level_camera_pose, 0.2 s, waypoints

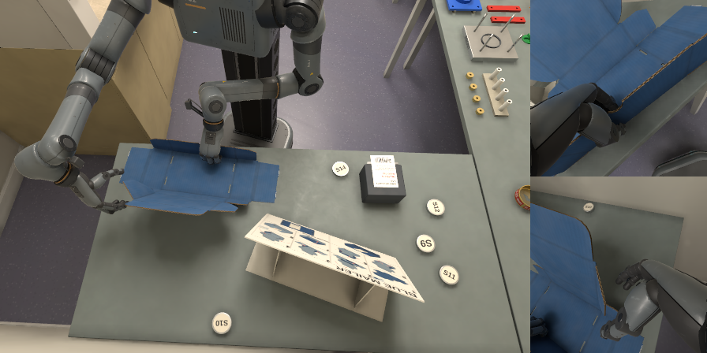R -424 856 353, 51 70 50, 2 57 -82, 77, tips 16 0 124, 28 93 125, 6 93 125, -17 93 121. L -199 1003 546, 2 98 17, 20 -17 97, 0, tips 17 -41 121, 24 -56 122, 6 -56 122, -13 -54 120. Base. Camera 1020, -1 91 41, 100 1 0
R394714338551570550502557418077t500500500i500500500m500500500r500500500 L450751386502598517520483597000t500500500i500500500m500500500r500500500 B500500500

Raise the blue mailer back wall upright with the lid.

R402714337551570550502557418077 L450753387503598518519481596000t503480491i499509497m500504499r500503499
